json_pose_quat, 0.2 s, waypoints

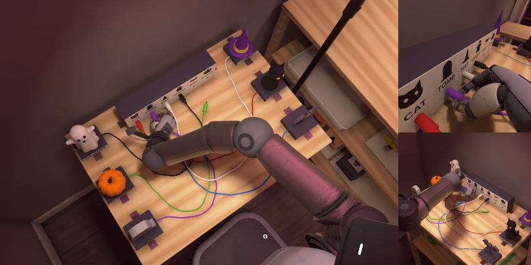R 622 -35 32, 64 6 -77, 9 -100 0, 2, tips 12 29 104, 13 49 105, 6 38 53, -8 35 48. Base. Camera 270 95 1064, 21 -19 -96, -63 -78 1
{"arm": {"position": [0.622, -0.035, 0.032], "rotation": [0.016, -0.939, -0.042, -0.341], "gripper": 0.002, "thumb": [0.012, 0.029, 0.104], "index": [0.013, 0.049, 0.105], "middle": [0.006, 0.038, 0.053], "ring": [-0.008, 0.035, 0.048]}, "base": [0.000, 0.000, 0.000]}

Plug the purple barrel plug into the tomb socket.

{"arm": {"position": [0.631, -0.033, 0.032], "rotation": [0.020, -0.936, -0.050, -0.347], "gripper": 0.000, "thumb": [0.017, 0.058, 0.090], "index": [0.019, 0.019, 0.088], "ring": [-0.008, 0.035, 0.047]}}
